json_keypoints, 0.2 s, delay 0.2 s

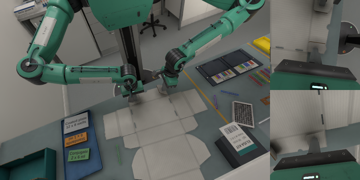R 481 -66 21, 0 1 -100, 0 -100 -1, 0. L 479 102 41, 0 -23 -97, -100 0 0, 0. Base. Camera 898 -63 689, -58 1 -81, 22 97 -14
{"right": {"points": [480.5, -67.1, 140.9, 480.8, -56.4, 20.9, 480.8, -76.4, 20.8]}, "left": {"points": [479.2, 129.9, 158.1, 468.7, 102.1, 41.4, 488.7, 102.0, 41.3]}, "base": [0.0, 0.0, 0.000]}

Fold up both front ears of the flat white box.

{"right": {"points": [480.5, -67.3, 135.1, 480.7, -56.6, 15.2, 480.7, -76.6, 15.1]}, "left": {"points": [479.2, 88.6, 137.1, 469.2, 87.6, 17.1, 489.2, 87.5, 17.1]}, "base": [0.0, 0.2, 0.001]}
